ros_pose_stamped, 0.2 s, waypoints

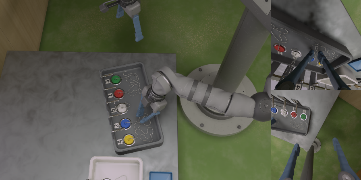R 569 -164 236, 0 0 -100, 8 -100 0, 124. L 684 135 53, 39 1 -92, -3 100 0, 14. Camera 905 540 1278, -19 -39 -90, -87 49 -3
right_pose: {position: {x: 0.5688, y: -0.1641, z: 0.2360}, orientation: {x: -0.999, y: -0.042, z: 0.000, w: 0.000}}
right_gripper: {position: 0.1240}
left_pose: {position: {x: 0.6842, y: 0.1348, z: 0.0535}, orientation: {x: -0.016, y: 0.980, z: 0.003, w: 0.198}}
left_gripper: {position: 0.0140}

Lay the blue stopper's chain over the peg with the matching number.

left_pose: {position: {x: 0.6851, y: 0.1359, z: 0.0394}, orientation: {x: -0.016, y: 0.980, z: 0.003, w: 0.200}}
left_gripper: {position: 0.0090}
